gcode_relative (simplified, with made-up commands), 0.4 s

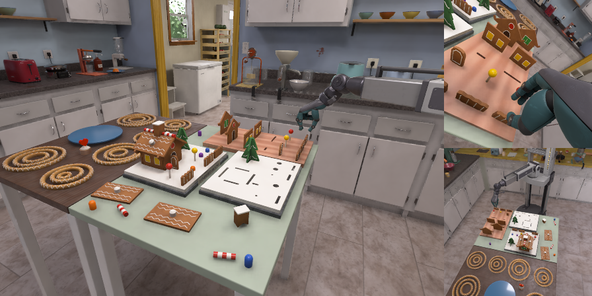R 779 -87 79, 0 1 -100, 97 25 0, 23, tips 15 28 122, 23 66 123, 6 66 123, -8 31 78, -18 32 70. Base. Camera 272 908 452, 66 -63 -41, -69 -73 1

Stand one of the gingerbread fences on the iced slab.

G91 G1 X-1.2 Y-15.5 Z-17.5 A0.0 B-0.3 C4.0 S22.7
M100 (index) 1.0 -1.1 0.0
